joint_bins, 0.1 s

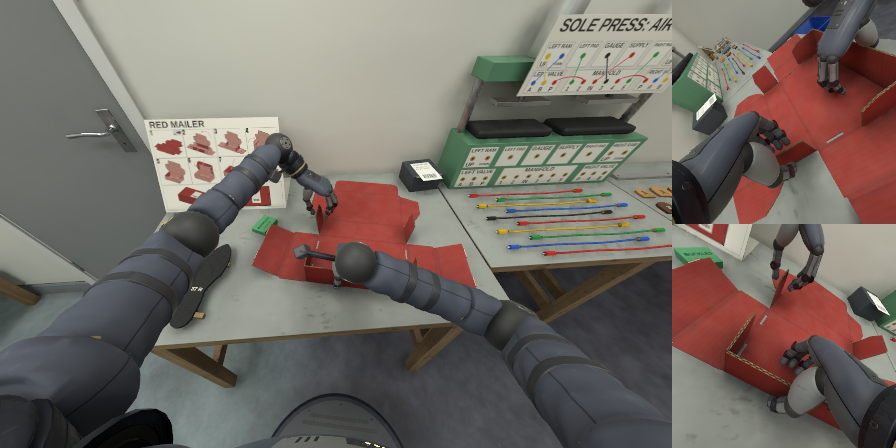R joints 47 15 -69 114 19 -99 81, 452 33 19, -5 14 -99, 100 -5 -5, 53, tips 15 12 125, 21 78 125, 4 82 124, -13 73 122, -27 76 109. L joints 69 16 -51 46 89 -89 -70, 639 111 65, -6 0 -100, 5 100 0, 27, tips 15 -26 124, 21 -68 125, 4 -69 125, -13 -69 122, -28 -71 109. Torso joints 631. Base. Head 6 46. Camera 129 8 543, 69 7 -72, 10 -99 0

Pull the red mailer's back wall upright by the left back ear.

128 128 128 128 128 128 128 134 128 128 128 128 128 128 128 128 128 128 128 128 128 128 128 128 128 128 127 128 128 128 63 128 124 128 128 130 127 128 128 128 128 128 128 128 128 128 128 128 128 128 128 128
